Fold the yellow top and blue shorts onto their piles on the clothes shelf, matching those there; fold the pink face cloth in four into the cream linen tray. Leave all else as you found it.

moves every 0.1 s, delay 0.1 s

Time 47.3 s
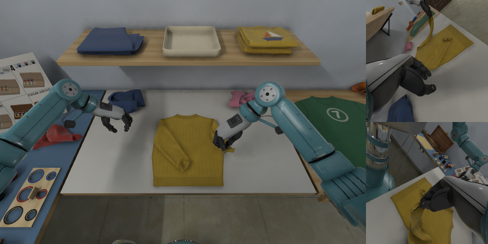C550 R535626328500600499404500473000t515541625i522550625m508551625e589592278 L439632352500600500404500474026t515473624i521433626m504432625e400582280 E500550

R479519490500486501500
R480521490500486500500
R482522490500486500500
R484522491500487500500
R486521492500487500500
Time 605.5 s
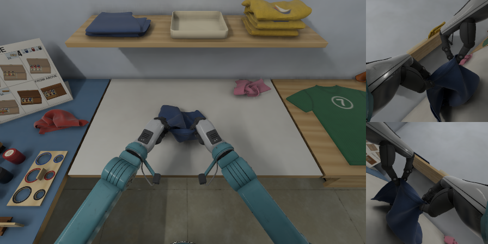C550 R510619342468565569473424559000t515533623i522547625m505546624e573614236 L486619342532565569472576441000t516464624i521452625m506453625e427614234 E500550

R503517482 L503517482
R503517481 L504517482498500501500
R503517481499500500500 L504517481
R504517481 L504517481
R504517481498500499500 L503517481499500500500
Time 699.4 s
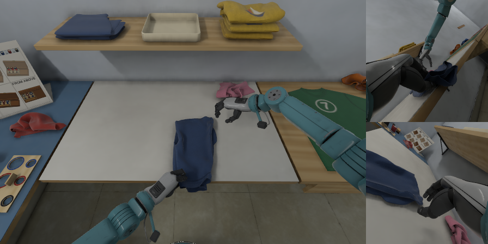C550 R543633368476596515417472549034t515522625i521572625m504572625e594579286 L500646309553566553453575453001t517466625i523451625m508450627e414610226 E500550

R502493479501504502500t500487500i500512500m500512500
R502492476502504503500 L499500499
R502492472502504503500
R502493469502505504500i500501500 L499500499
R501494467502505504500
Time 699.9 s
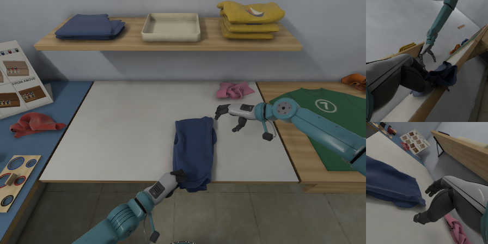C550 R543630357474595519422467553069t515505625i521589625m504589625e608578275 L500646308553566553453575453001t517466625i523451625m508450627e413610226 E500550

R501495466502505504500 L499500499
R500496466503506504500 L499500499499500500500
R500498465503506504500 L498500499
R499499465503505504500 L498500498
R499500465504506505500
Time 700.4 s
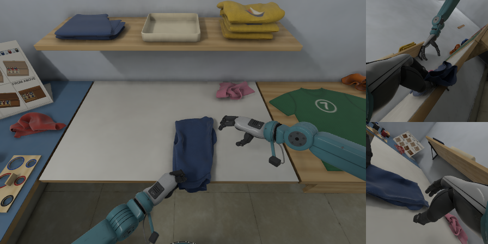C550 R544627340470591527430459559070t515504625i521589625m504589625e620575260 L499646308553567552453574452001t517466625i523451625m508450627e413610225 E500550

R498502464505506506500 L499500498
R497505462506507506500 L498500498
R496507462506507506500 L498500498
R496509462506507506500 L498500497
R496511464507507505500 L498500497
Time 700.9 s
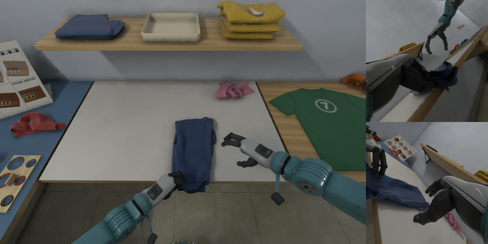C550 R542628323465586538441449562070t515504625i521589625m504589625e621584236 L498646307553567552453574452001t517466625i523451625m508450627e412609224 E500550

R495512465507508505500 L498500497
R494513467506508505500 L498500497
R492513470506507505500 L497500497
R490515475506506505500 L497500497
R488516478505506504500 L498500497
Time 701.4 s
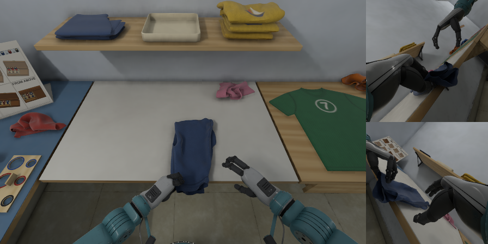C550 R539634304463576554456435562070t515504625i521589625m504589625e608593208 L497646305553567552453574452001t517466625i523451625m508450627e411609223 E500550

R486518482504506503500 L499500498
R484518485504505502500 L499500498
R485517489503503502500 L498500498
R486514491503503502500
R489511494502503501500 L499500499
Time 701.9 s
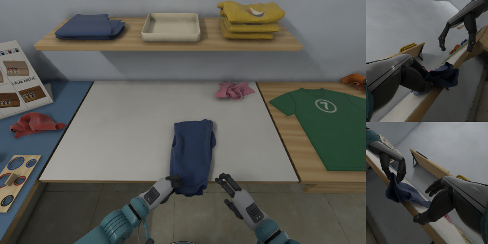C550 R532642295464569563466428560070t515504625i521589625m504589625e594597196 L496646304553567552453574452001t517466625i523451625m508450627e410608222 E500550

R491509495501502501500
R496505498
R499503499
R500500500
hold
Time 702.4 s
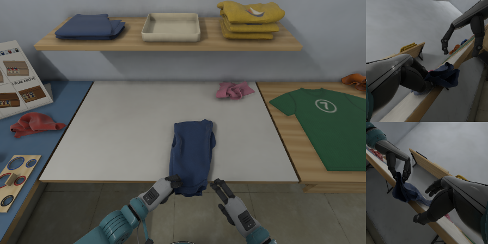C550 R529646293465567566469426559070t515504625i521589625m504589625e588599195 L496646304553567552453574452001t517466625i523451625m508450627e410608222 E500550

hold
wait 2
R500501500501500500500t500497500i500504500m500504500
R500503500502499500500t500494500i500506500m500506500
R500504500502499501500
R500505501502499502500
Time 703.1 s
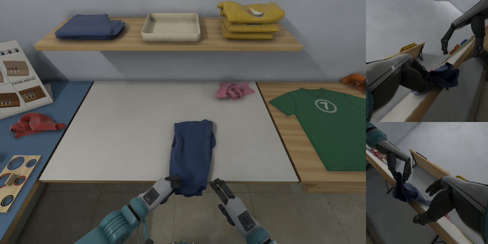C550 R529646293464566566468425558076t515501625i521593626m504592626e588600195 L496646304553567552453574452001t517466625i523451625m508450627e410608222 E500550

R500505501502498502500
R499506501503498502500
R499507502504498502500
R498507502505498502500
R497506503505497502500
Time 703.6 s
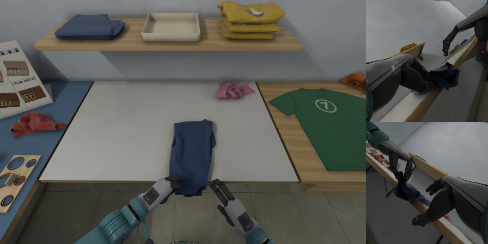C550 R528649294460561568470421553082t515498625i521595626m504595625e590601199 L496646304553567552453574452001t517466625i523451625m508450627e410608222 E500550

R497505503504497503500
R496505504504497503500
R495504505504497502500
R493503507504498502500
R492502509503499502500
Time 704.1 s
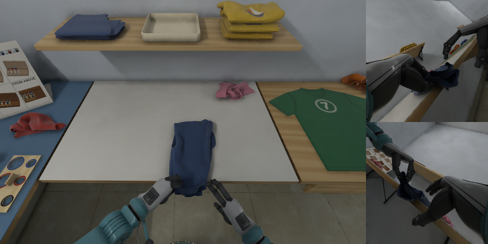C550 R526651296454553571471415545082t515498625i521595626m504595625e590604206 L496646304553567552453574452001t517466625i523451625m508450627e410608222 E500550

R489502511502499502500
R487501512502498501500
R487502512502498501500
R487501512502499502500
R487500511
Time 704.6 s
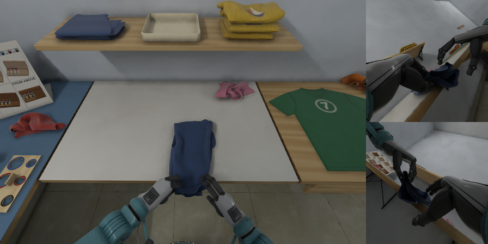C550 R521652301451549572472413540082t515498625i521595626m504595625e585608213 L496646304553567552453574452001t517466625i523451625m508450627e410608222 E500550

R488500509
R489500508
R490500507
R491499506
R493500504
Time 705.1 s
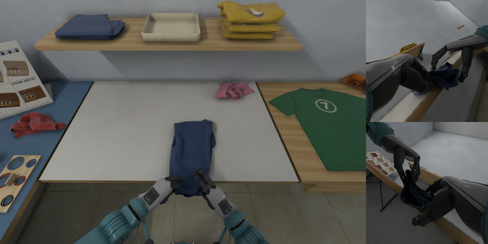C550 R514652307450547573473412539082t515498625i521595626m504595625e581611217 L496646304553567552453574452001t517466625i523451625m508450627e410608222 E500550

R494500503
R496500503
R498499502
hold
hold
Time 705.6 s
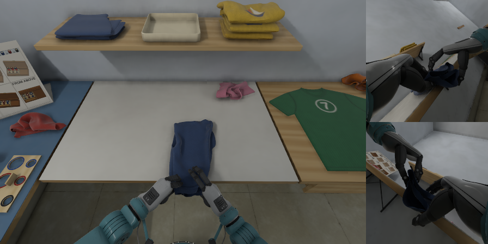C550 R511652308450547573473412539082t515498625i521595626m504595625e579612218 L496646304553567552453574452001t517466625i523451625m508450627e410608222 E500550

hold
Rt500504500i500496500m500495500
R500499499
Ri500496500m500495500
R501498499t500503500i500496500m500495500
R501498499t500503500i500496500m500495500
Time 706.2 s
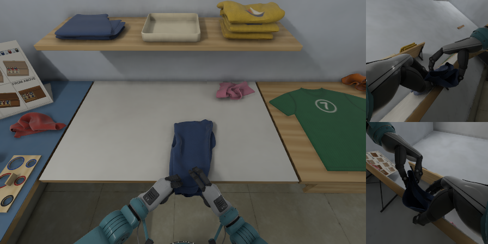C550 R511652308450547573473412539073t515502625i521591625m504590625e579611218 L496646304553567552453574452001t517466625i523451625m508450627e410608222 E500550

R501498499t500503500i500496500m500495500
R500498499t500503500i500496500m500495500
Rt500503500i500495500m500495500
R500499499t500504500i500495500m500495500
R501498499i500495500m500495500
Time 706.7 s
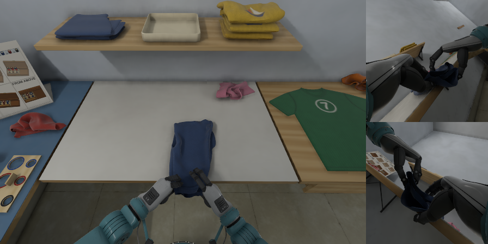C550 R512651308450547573473412539062t515506625i521584625m504582626e579611217 L496646304553567552453574452001t517466625i523451625m508450627e410608222 E500550

R501498499t500504500i500495500m500495500
R501498499t500504500i500495500m500495500
Rt500504500i500495500m500495500
R500499499t500504500i500495500m500495500
R500498499t500504500i500495500m500495500
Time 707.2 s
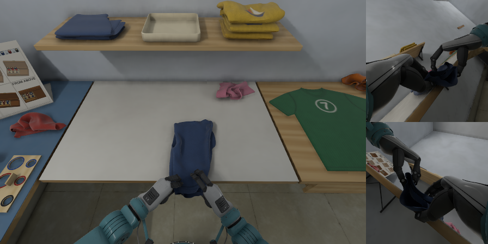C550 R512650307450547573473412539050t516511625i521577626m504575626e580611216 L496646304553567552453574452001t517466625i523451625m508450627e410608222 E500550

R500498499t500505500i500495500m500495500
R501499499t500505500i500495500m500495500
R501499499t500505500i500494500m500494500
R501498499t500506500i500494500m500494500
R500498499t500506500i500494500m500494500
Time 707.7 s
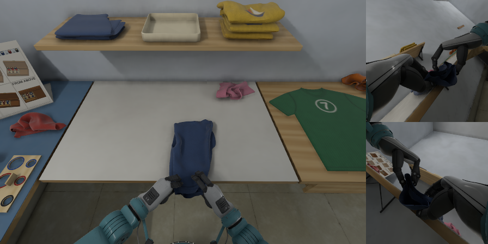C550 R512649307450547573473412539034t516518625i521568626m504566626e580611216 L496646304553567552453574452001t517466625i523451625m508450627e410608222 E500550

R500498499t500506500i500494500m500494500
Rt499506500i500494500m500494500
R501499499t499506500i500494500m500494500
R501498499t500507500i500494500m500494500
Rt500507500i500494500m500494500
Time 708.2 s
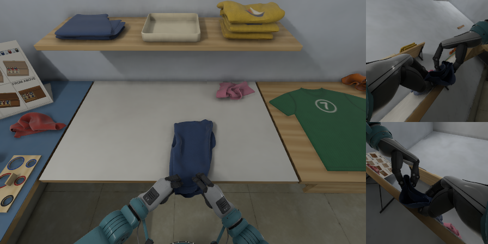C550 R512648306450547573473412539016t515527625i521559626m504557626e581610215 L496646304553567552453574452001t517466625i523451625m508450627e410608222 E500550

R500498499t500507499i500494499m500494499
R500498499t500507499i500493499m500493499
R500498499t500507499i500494499
Rt500504500i500494499
Rt501512496i499492497m501494497
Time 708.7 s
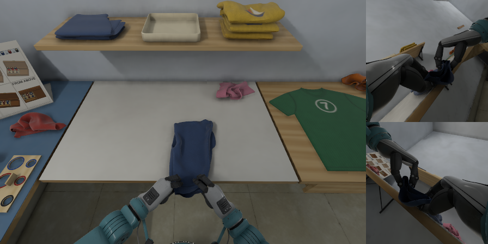C550 R513647306450547573473412539003t515533625i521552626m504550627e581610214 L496646304553567552453574452001t517466625i523451625m508450627e410608222 E500550

Rt502523492i499486494m501490495
Rt503532487i498482491m501488493
hold
Ri496484492
Rm497489494
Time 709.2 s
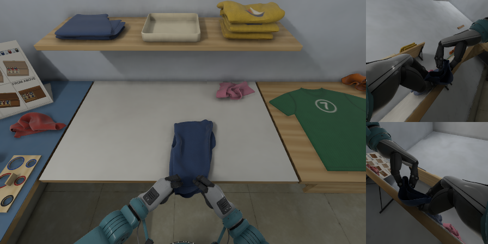C550 R513647306450547573473412539001t516533625i522549625m508549626e581610214 L496646304553567552453574452001t517466625i523451625m508450627e410608222 E500550

hold
hold
R500496500499499500500 L500497500499500501500
R501492501497499500500 L500493502498500501500
R501488503495500500500 L500489504496500500500
R501485505494501500500 L500487506495500500500
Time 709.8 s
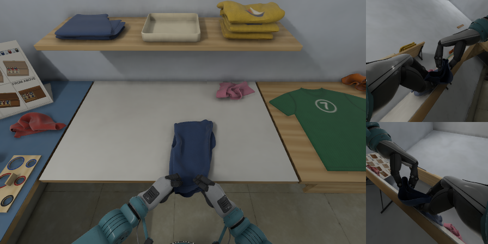C550 R513645306449549571473413541001t516533625i521550625m508549626e583609214 L496644304552568551452573451001t517467625i523451625m508450627e409608222 E500550

R500482507493500500500 L500483507494500500500
R500479509492500500500 L500481509493500500500
R500477511491500500500 L500479512493500500500
R501478512491500500500 L500479514493500500500
R501478515491500500500 L500479515492500499500
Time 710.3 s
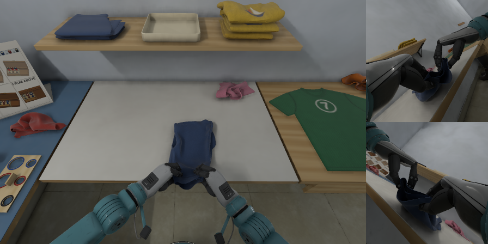C550 R513635310450559563473420553001t516533625i521550625m508549626e585608212 L496635309552574542452567442001t517467625i523451625m508450627e408607225 E500550

R501479516491500500500 L501479516492500500500
R500481517491500500500 L501481516493500500500
R500482517491500500500 L501482517493500500500
R501483517491500500500 L500484517492500500500
R501485517490500500500 L500486518492500500500
